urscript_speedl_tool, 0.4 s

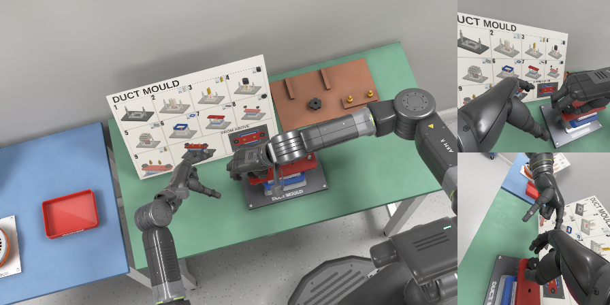R -92 1520 483, 0 100 0, -99 0 10, 41, tips 14 16 125, 24 72 125, 7 73 125, -10 41 66, -21 39 60. L -190 1500 480, 72 67 18, 24 0 -97, 96, tips 15 11 123, 24 -102 125, 6 -105 125, -10 -40 66, -21 -39 59. Base. Camera 1641, -9 94 34, 100 10 0

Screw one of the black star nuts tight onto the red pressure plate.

speedl(in_tool([-0.061, -0.033, 0.000, -0.01, -0.01, -0.10]), a=5) # right
rq_move(159) # right
set_thumb([-0.009, -0.005, 0.000]) # right
set_index([0.000, 0.000, 0.000]) # right
set_middle([0.000, 0.000, 0.000]) # right
set_ring([0.000, 0.000, 0.000]) # right
set_little([0.000, 0.000, 0.000]) # right
speedl(in_tool([-0.002, 0.002, -0.002, 0.00, 0.00, 0.00]), a=5) # left
rq_move(1) # left
set_thumb([0.000, 0.000, 0.000]) # left
set_index([0.000, 0.000, 0.000]) # left
set_middle([0.000, 0.000, 0.000]) # left
set_ring([0.000, 0.000, 0.000]) # left
set_little([0.000, 0.000, 0.000]) # left
set_base([0.000, 0.001, 0.004])
